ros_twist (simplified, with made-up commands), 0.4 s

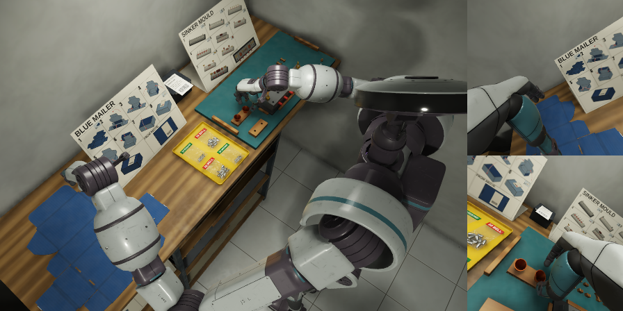R 564 -328 77, 1 0 -100, 99 -12 1, 24, tips 21 27 153, 22 89 155, 9 54 93. L 728 371 265, 0 0 -100, -100 0 0, 119, tips 21 13 152, 30 -130 154, 6 -130 154. Base. Camera 91 633 1342, 26 -47 -84, -86 -52 3

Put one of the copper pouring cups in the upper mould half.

right_twist: {linear: {x: 0.000, y: 0.000, z: -0.004}, angular: {x: 0.00, y: 0.00, z: 0.01}}
right_gripper: {position: 0.024}
right_thumb: {thumb_x: 0.000, thumb_y: 0.000, thumb_z: 0.000}
right_index: {index_x: 0.000, index_y: 0.000, index_z: 0.000}
right_middle: {middle_x: 0.000, middle_y: 0.000, middle_z: 0.000}
left_twist: {linear: {x: 0.000, y: 0.000, z: 0.000}, angular: {x: 0.00, y: 0.00, z: 0.00}}
left_gripper: {position: 0.119}
left_thumb: {thumb_x: 0.000, thumb_y: 0.000, thumb_z: 0.000}
left_index: {index_x: 0.000, index_y: 0.000, index_z: 0.000}
left_middle: {middle_x: 0.000, middle_y: 0.000, middle_z: 0.000}
cmd_vel: {linear: {x: 0.000, y: 0.000}, angular: {z: 0.000}}
